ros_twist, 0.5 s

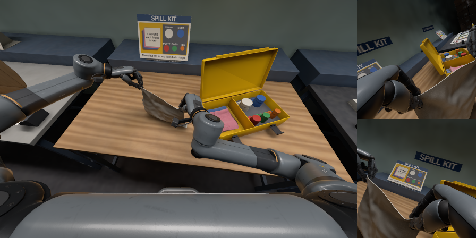R 470 -15 250, 42 35 -84, 91 -14 40, 0, tips 16 38 125, 24 50 125, 6 50 126, -14 43 56. L 604 198 256, -2 -43 -90, -62 71 -33, 0, tips 15 -41 124, 24 -52 125, 6 -51 124, -14 -43 56. Base. Head 0 55. Camera 122 1 656, 57 0 -82, 0 -100 0

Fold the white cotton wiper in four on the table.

right_twist: {linear: {x: -0.075, y: 0.046, z: -0.069}, angular: {x: -0.02, y: 0.08, z: 0.02}}
right_gripper: {position: 0.000}
right_thumb: {thumb_x: 0.000, thumb_y: 0.000, thumb_z: 0.000}
right_index: {index_x: 0.000, index_y: 0.000, index_z: 0.000}
right_middle: {middle_x: 0.000, middle_y: 0.000, middle_z: 0.000}
right_ring: {ring_x: 0.000, ring_y: 0.000, ring_z: 0.000}
left_twist: {linear: {x: -0.075, y: 0.046, z: -0.071}, angular: {x: 0.03, y: 0.01, z: -0.02}}
left_gripper: {position: 0.000}
left_thumb: {thumb_x: 0.000, thumb_y: 0.000, thumb_z: 0.000}
left_index: {index_x: 0.000, index_y: 0.000, index_z: 0.000}
left_middle: {middle_x: 0.000, middle_y: 0.000, middle_z: 0.000}
left_ring: {ring_x: 0.000, ring_y: 0.000, ring_z: 0.000}
cmd_vel: {linear: {x: 0.000, y: 0.000}, angular: {z: 0.000}}
head: {pan: 0.00, tilt: 0.00}
